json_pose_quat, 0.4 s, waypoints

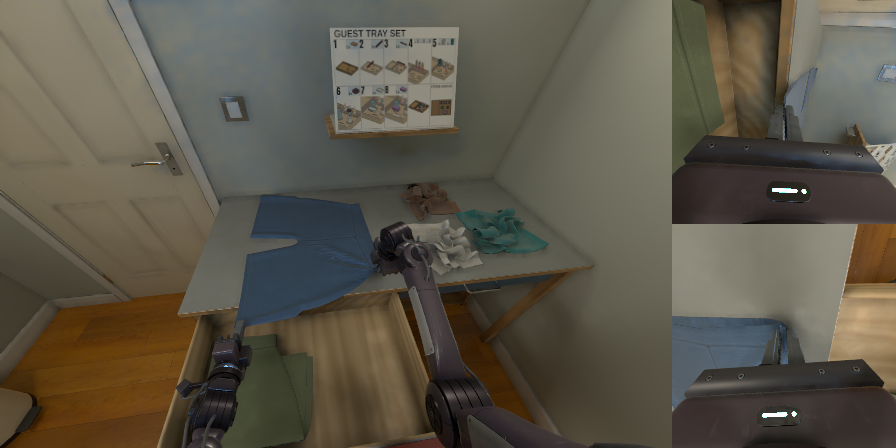R 591 -147 828, 23 4 -97, -96 -18 -24, 9. L 398 267 819, 93 14 -33, 33 5 94, 3. Base. Head 0 43. Camera 137 1 1456, 73 0 -68, 0 -100 0
{"right": {"position": [0.591, -0.147, 0.828], "rotation": [0.091, -0.764, 0.634, -0.077], "gripper": 0.009}, "left": {"position": [0.398, 0.267, 0.819], "rotation": [0.377, 0.532, 0.618, 0.439], "gripper": 0.003}, "base": [0.000, 0.000, 0.000], "head": [0.001, 0.750]}

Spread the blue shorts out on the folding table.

{"right": {"position": [0.558, -0.155, 0.828], "rotation": [0.139, -0.757, 0.628, -0.117], "gripper": 0.007}, "left": {"position": [0.366, 0.261, 0.821], "rotation": [0.374, 0.534, 0.621, 0.435], "gripper": 0.001}}
